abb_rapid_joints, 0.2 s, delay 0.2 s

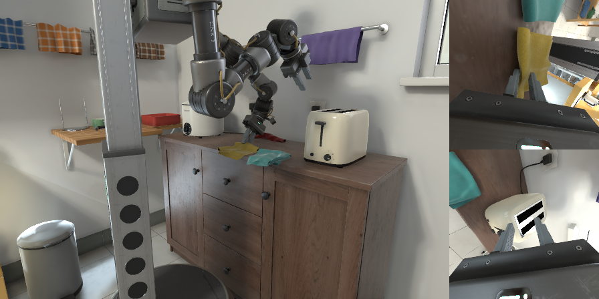R joints 2 -5 -13 132 12 -88 -108, 497 -149 1098, 69 22 -69, 66 20 72, 42. L joints 62 -1 -136 32 -58 50 55, 430 148 830, -57 -19 -80, -79 -14 60, 20. Torso joints 942. Base. Camera -175 -904 1080, 41 88 -23, 90 -43 -1
T_ROB_R: MoveAbsJ [1.5,-5.4,-13.0,131.6,11.7,-88.3,-108.0], vmax, fine, tool0;
T_ROB_R: g_MoveTo 42.5;
T_ROB_L: MoveAbsJ [61.7,-1.4,-135.7,31.8,-58.0,50.4,54.6], vmax, fine, tool0;
T_ROB_L: g_MoveTo 20.4;
Set_torso [941.9];
Set_base [0.0,0.0,0.0];

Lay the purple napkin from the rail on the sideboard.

T_ROB_R: MoveAbsJ [1.5,-5.5,-12.9,131.6,11.7,-88.3,-108.2], vmax, fine, tool0;
T_ROB_L: MoveAbsJ [61.9,-0.8,-132.9,31.9,-59.5,46.5,55.6], vmax, fine, tool0;
T_ROB_L: g_MoveTo 24.1;
